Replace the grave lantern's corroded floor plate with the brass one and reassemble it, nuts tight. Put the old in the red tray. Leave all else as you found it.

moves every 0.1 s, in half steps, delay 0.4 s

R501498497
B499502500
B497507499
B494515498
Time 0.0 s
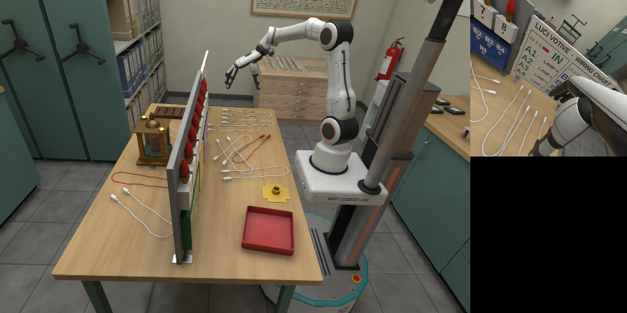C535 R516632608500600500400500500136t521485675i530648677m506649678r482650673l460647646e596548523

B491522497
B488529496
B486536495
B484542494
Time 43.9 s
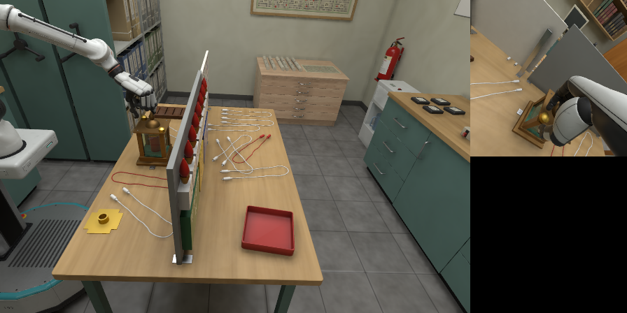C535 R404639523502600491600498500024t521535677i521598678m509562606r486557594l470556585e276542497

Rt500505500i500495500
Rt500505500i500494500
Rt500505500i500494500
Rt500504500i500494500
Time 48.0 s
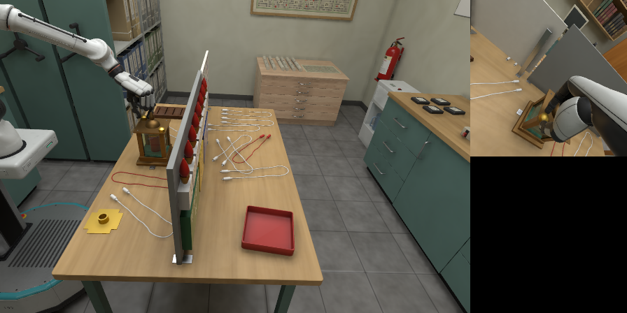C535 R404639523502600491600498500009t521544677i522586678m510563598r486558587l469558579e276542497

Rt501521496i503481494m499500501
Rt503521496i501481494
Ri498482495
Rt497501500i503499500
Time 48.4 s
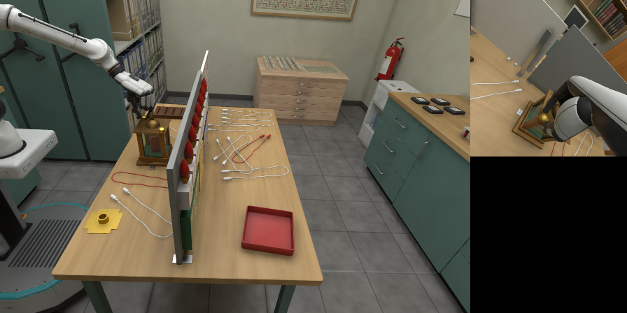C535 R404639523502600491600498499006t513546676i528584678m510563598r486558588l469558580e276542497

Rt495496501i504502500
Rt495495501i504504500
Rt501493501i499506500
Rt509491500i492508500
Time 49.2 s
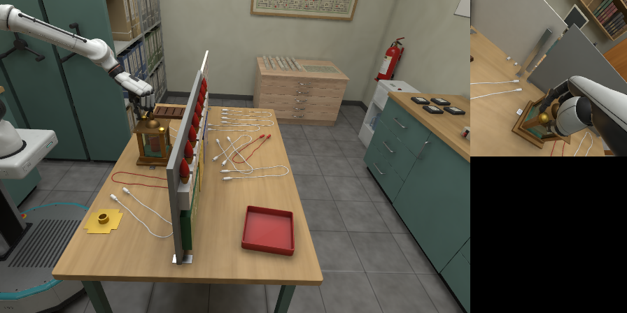C535 R404639523501600491600498499002t502549677i540582678m509563599r486558588l469558580e276542497

Rt502518496i501482496
Rt498518496i502481496
Ri503482495
Rt498518496i505482495
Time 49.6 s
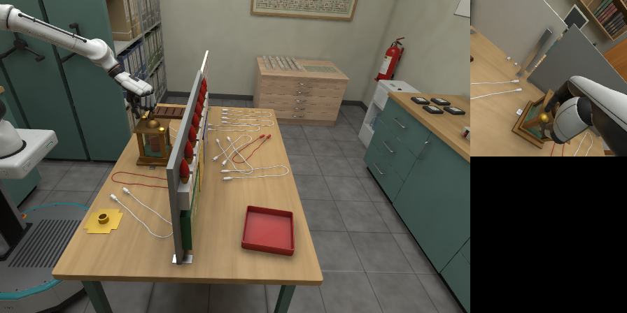C535 R404639523502600491600498499015t520541677i523591678m509563599r486558588l469558580e276542497

Rt498519495i505482494
Rt498519495i505482494
Rt499520496i504481494
Rt500521496i503481494
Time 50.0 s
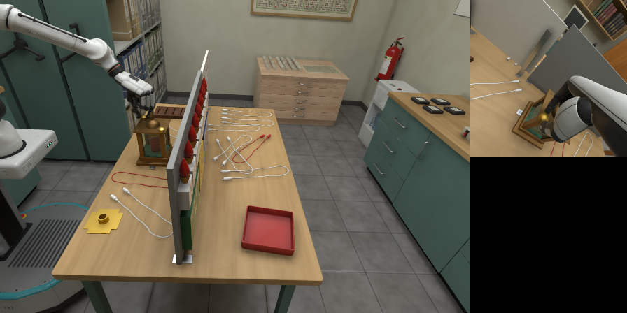C535 R404639523502600491600498500009t519544677i522586678m509563599r486558588l469558580e276542497

Rt502521496i501481494
Rt504520497i500481495
Rt497502500i504497500
Rt496498501i504501500
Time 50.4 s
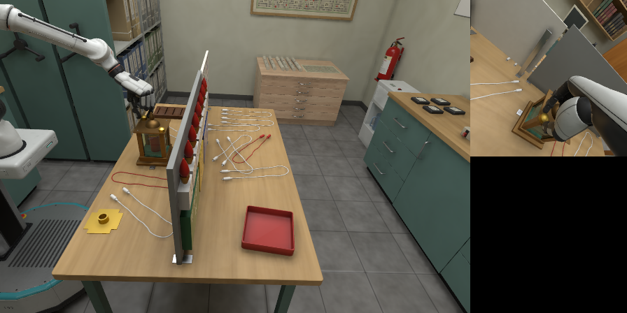C535 R404639523502600491600498499005t512547676i530584678m509563599r486558588l469558580e276542497

Rt495496501i504503500
Rt499495501i502505500
Rt506492500i495507500
Rt514491500i488509500
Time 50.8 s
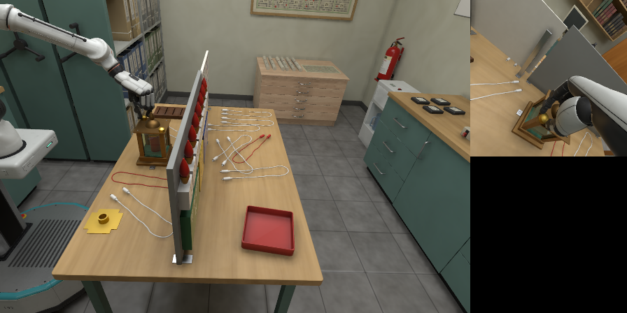C535 R404639523502600491600498499000t505554676i537578678m509563599r486558588l469558580e275542497

Rt516492499i484507500
Rt512497499i488502499
Rt507506498i495493498
Rt504515497i500485497
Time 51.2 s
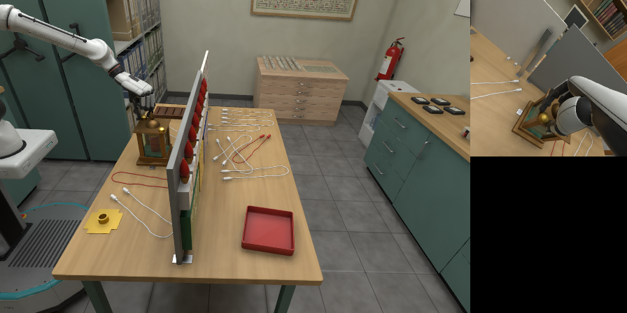C535 R404639523501600491600498499004t504548677i539584678m509563599r486558588l469558580e276542497

Rt503519496i502482496
Rt498517496i502482495
Ri503482495
Rt497518495i504482494
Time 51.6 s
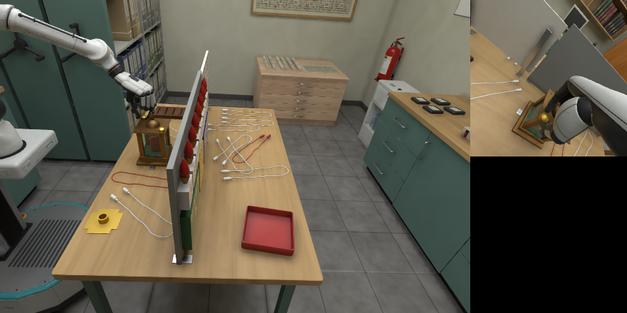C535 R404639523502600491600498499012t520542676i523589677m509563599r486558588l469558580e276542497

Rt497519495i505482494
Rt498520496i506481494
Rt499521496i505481494
Rt500521496i503480494
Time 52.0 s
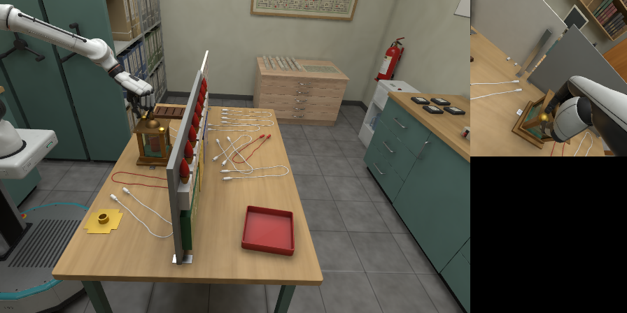C535 R404639523502600491600498500008t519545676i523586678m509563599r486558588l469558580e276542497

Rt503521497
Rt505519497i498482494
Rt497500500i504499500
Rt495497500i505502500
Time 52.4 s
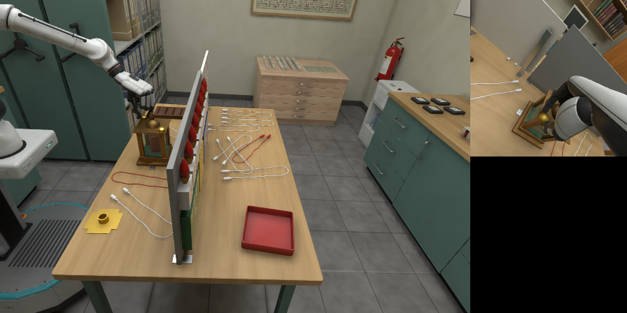C535 R404639523502600491600498499004t511548676i532583678m509563599r486558588l469558580e276542497

Rt496495500i503504500
Rt502493500i498507500
Rt510491500i490509500
Rt516491500i485508500
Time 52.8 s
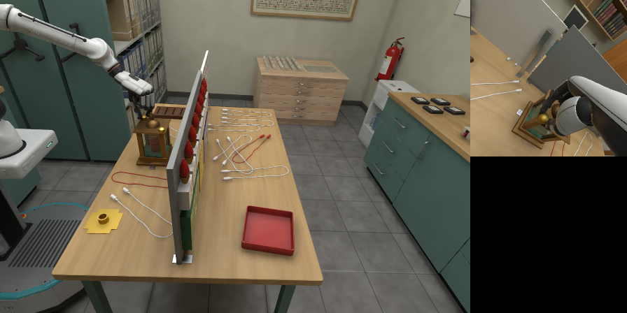C535 R404639523502600491600498499000t505553676i537579678m509563599r486558588l469558580e276542497

Rt515495500i486504500
Rt509502499i492496499
Rt505512498i498487498
Rt503518496i502482496
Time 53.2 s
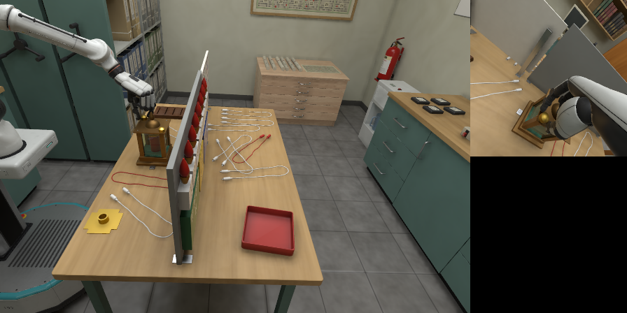C535 R404639523501600491600498499007t506546676i536586678m509563599r486558588l469558580e276542497

Rt499517496i503482495
Rt498517496
Rt497517496i503482495
Rt498518496i505482495
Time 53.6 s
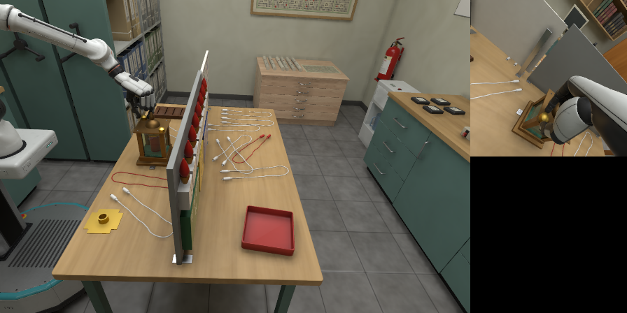C535 R404639523502600491600498499010t520543676i522587678m509563599r486558588l469558580e276542497

Rt498519496
Rt498521496i505481494
Rt500521496i503481494
Rt501521496i502480494
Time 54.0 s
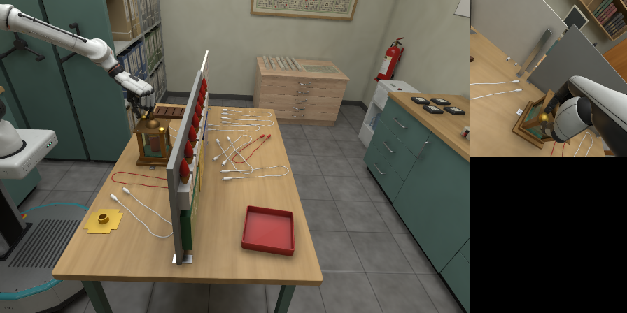C535 R404639523502600491600498499008t518545676i523586678m509563599r486558588l469558580e276542497

Rt503520496i499481494
Rt496502500i503498500
Rt496498501i504501500
Rt496496501i505503500
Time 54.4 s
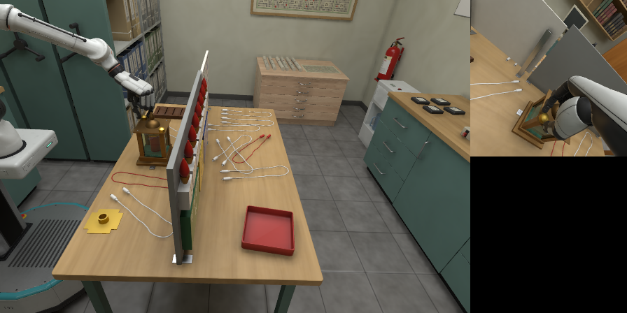C535 R404639523502600491600498499003t510548677i532583679m509563599r486558588l469558580e276542497

Rt500495500i501505500
Rt507492500i493508500
Rt514491500i486509500
Rt517492500i485506500
